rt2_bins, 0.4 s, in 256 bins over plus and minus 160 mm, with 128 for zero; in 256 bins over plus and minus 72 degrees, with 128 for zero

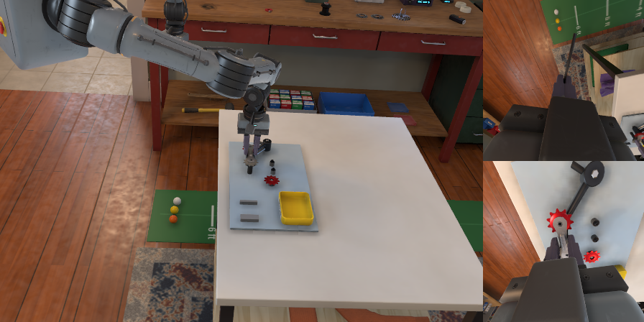R 503 -313 75, 0 0 -100, 81 -59 0, 20. L 568 246 129, 0 0 -100, 47 -88 0, 3. Base. Camera -372 -1293 984, 53 61 -59, 79 -61 7

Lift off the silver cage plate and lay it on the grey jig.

0 128 128 128 128 128 128 255 128 128 128 128 128 128 255 128 128 128
